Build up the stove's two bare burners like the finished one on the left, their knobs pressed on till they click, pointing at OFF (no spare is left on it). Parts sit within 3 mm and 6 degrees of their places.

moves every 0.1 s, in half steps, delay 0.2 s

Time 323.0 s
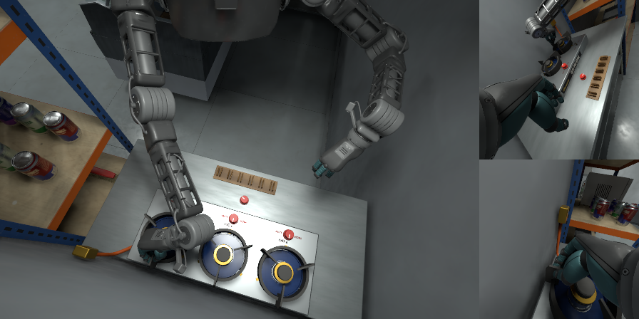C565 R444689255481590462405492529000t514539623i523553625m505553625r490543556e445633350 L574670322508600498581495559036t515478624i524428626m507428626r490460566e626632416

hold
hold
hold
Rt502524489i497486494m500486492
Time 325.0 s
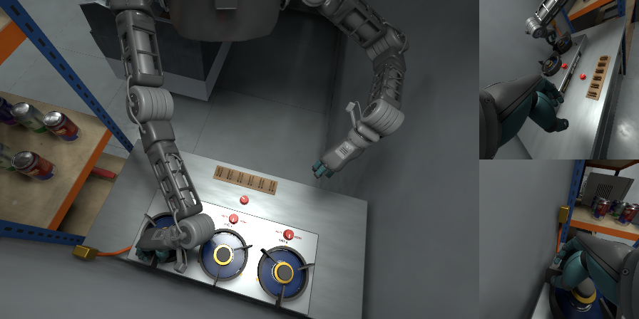C565 R444688255481590462404492529031t515524624i524570625m507571625r490540566e443632349 L574670322508600499581495559036t515478624i524428626m507428626r490460566e626632416

R527450522504482498500
R546474539508472496500
R561496550512462497500
R575510558514456497500e468542526
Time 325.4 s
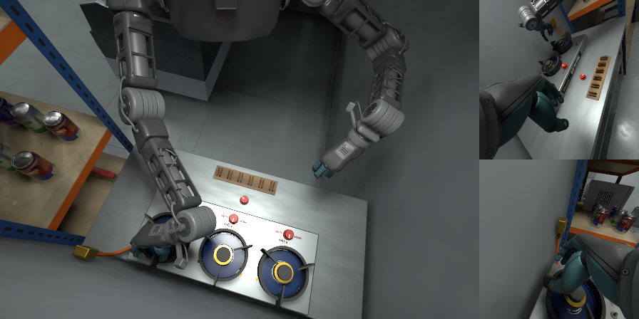C565 R447676258484591462403492522043t515518624i524576625m507577625r490540566e436636350 L574669322508600498581495559036t515478624i524428626m507428626r490460566e626632416

R580518563514452497500
R582522563516450499500
R586522563516450501500
R586522563516450501500
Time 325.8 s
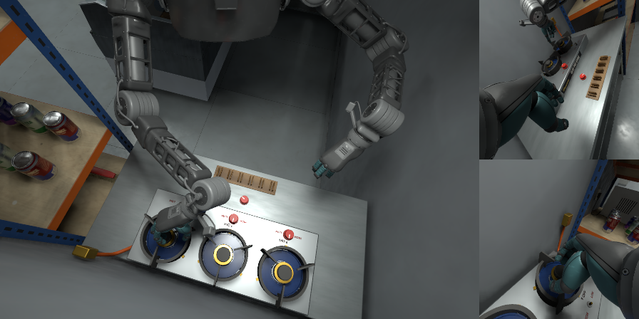C565 R463678270497595468401494490044t515518624i524576625m507577625r490540566e429645356 L574670322508600499581495559036t515478624i524428626m507428626r490460566e626633416

R586522563516450503500e499514514
R584522563516450505500
R587522561516450505500
R588524563516450507500
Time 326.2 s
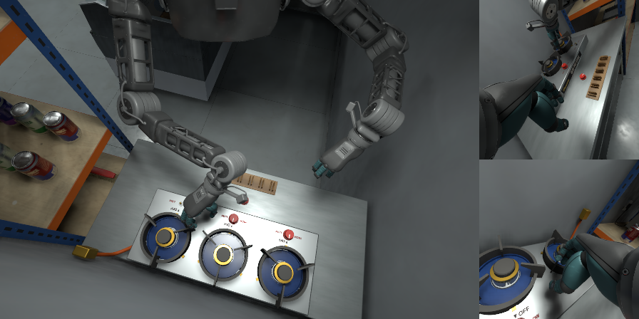C565 R482683285506598481412496453044t515518624i524576625m507577625r490540566e429650360 L574669322508600499581495559036t515478624i524428626m507428626r490460566e626632416

R588522563514450507500
R581526559512454509500e524504503
R573532552510460509500e524502503
R556544539508470506500e522506507
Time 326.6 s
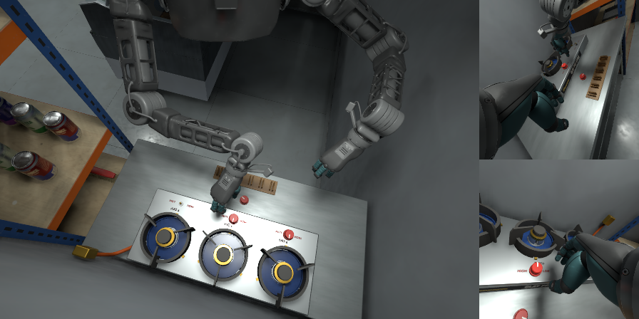C565 R501688300505600494436498423044t515518624i524576625m507577625r490540566e433652363 L574670322508600499581495559036t515478624i524428626m507428626r490460566e626632416

R538556528504478504500e515510513
R517570515502488502500e509514517
R506576506e507516516
R502572500e507514514
